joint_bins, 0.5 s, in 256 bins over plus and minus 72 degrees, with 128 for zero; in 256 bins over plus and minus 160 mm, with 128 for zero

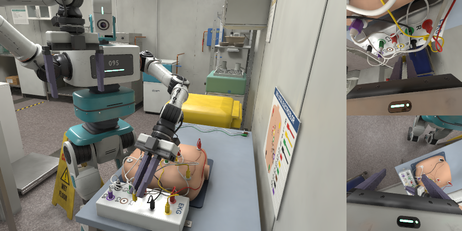R joints -22 136 47 107 135 -90 46, 370 -239 373, 0 0 -100, 0 100 0, 128. L joints 74 -3 -83 50 93 -47 -30, 596 -188 107, 19 -66 -73, 96 28 0, 14. Torso joints 378. Base. Camera 1048 -482 538, -68 65 -34, 68 73 3

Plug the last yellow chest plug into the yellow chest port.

128 128 128 128 128 128 128 255 126 136 125 139 130 133 127 1 128 128 128 128
